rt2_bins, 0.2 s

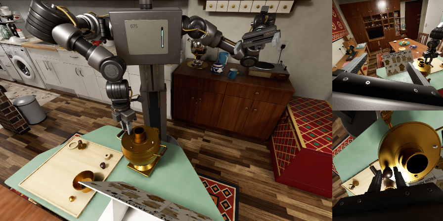R 494 -100 220, 0 0 -100, 70 71 0, 32. L 445 398 556, 80 -58 -15, -59 -72 -37, 110. Base. Camera 1013 57 713, -80 3 -60, 5 100 -1

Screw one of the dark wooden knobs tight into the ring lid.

0 128 128 128 128 128 129 202 128 128 128 128 128 128 0 128 128 128
